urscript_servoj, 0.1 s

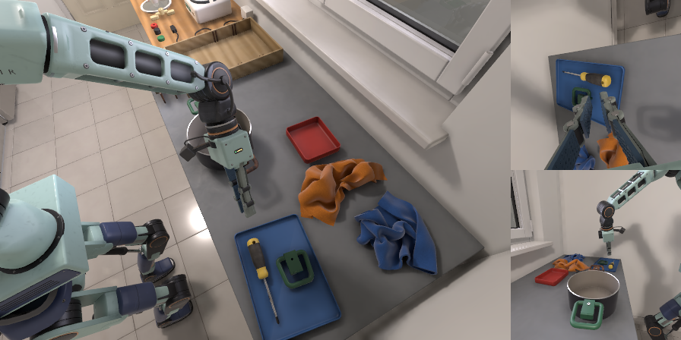R joints 22 33 24 101 -50 67 20, 495 -184 151, -12 -54 -84, -17 84 -52, 17. Torso joints 329. Base. Camera 436 -413 680, 20 49 -85, 87 -49 -7
servoj([0.3822, 0.5805, 0.4115, 1.7582, -0.8810, 1.1688, 0.3465])
rq_move(223)
set_torso([0.329])
set_base([0.000, 0.000, 0.0000])

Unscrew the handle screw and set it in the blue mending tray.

servoj([0.3430, 0.5695, 0.3755, 1.7299, -0.7750, 1.1415, 0.7017])
